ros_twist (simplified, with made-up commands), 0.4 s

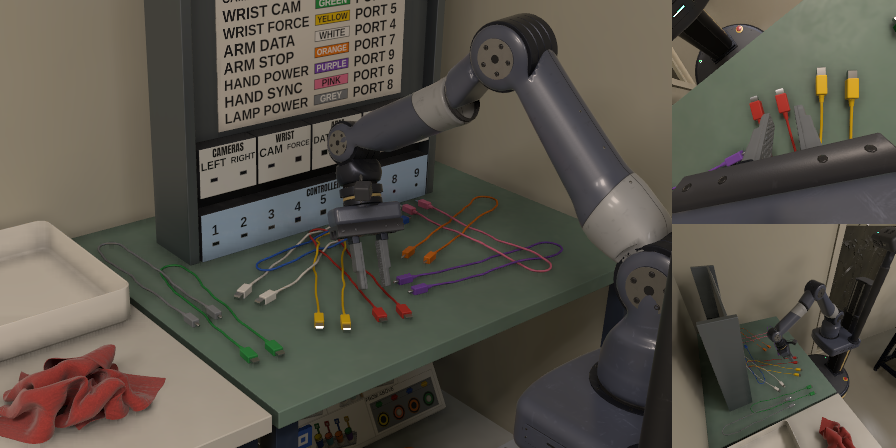R 483 145 54, -46 17 -87, 35 94 0, 28. Base. Camera -599 1120 795, 71 -58 -40, -63 -78 2

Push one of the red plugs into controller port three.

twist: {linear: {x: -0.012, y: 0.002, z: -0.019}, angular: {x: -0.02, y: -0.06, z: -0.02}}
gripper: {position: 0.028}
cmd_vel: {linear: {x: 0.000, y: 0.000}, angular: {z: 0.000}}
